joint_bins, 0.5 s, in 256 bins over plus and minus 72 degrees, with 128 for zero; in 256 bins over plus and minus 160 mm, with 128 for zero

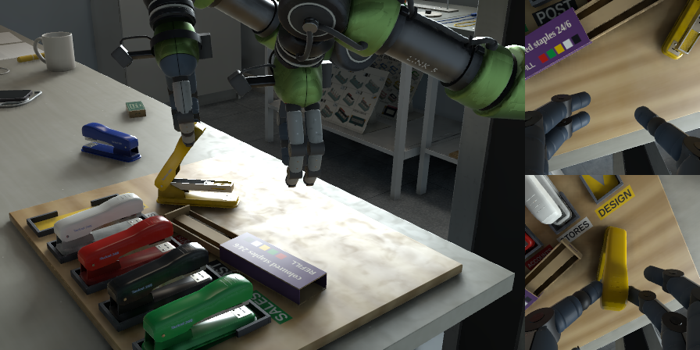R joints 5 5 116 37 -104 129, 478 -190 873, -8 -1 -100, -46 -88 5, 30, tips 0 -17 144, 12 41 147, -12 18 150. L joints -28 7 110 43 -107 110, 409 -37 856, 0 -2 -100, -42 -91 2, 46, tips 0 32 146, 12 -31 147, -12 -31 147. Torso joints 588. Camera 873 525 1160, -54 -74 -40, -80 59 -1

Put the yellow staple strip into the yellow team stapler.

120 117 128 122 143 125 30 128 128 128 128 128 128 128 128 128 128 127 129 128 129 128 94 128 128 128 128 128 128 128 128 128 128
